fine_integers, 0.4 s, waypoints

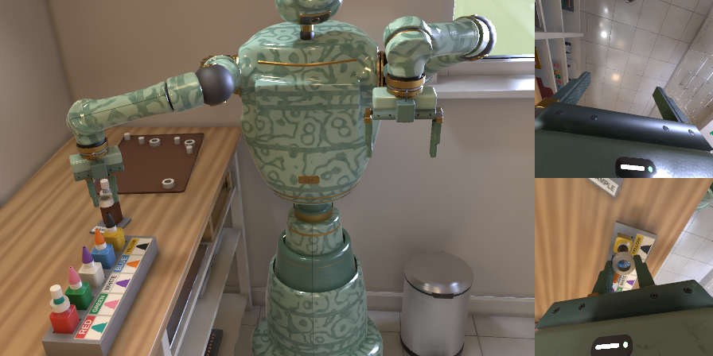R 439 -465 1063, 0 0 -100, -49 87 0, 35. L 534 207 1240, 0 0 -100, 0 100 0, 110. Base. Camera 1537 102 1746, -86 -14 -49, -12 99 -6
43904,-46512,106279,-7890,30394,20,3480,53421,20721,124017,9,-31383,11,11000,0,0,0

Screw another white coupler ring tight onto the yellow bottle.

43988,-46502,105374,-8006,30295,-56,2891,53389,20734,123980,9,-31379,8,11000,-7,0,1
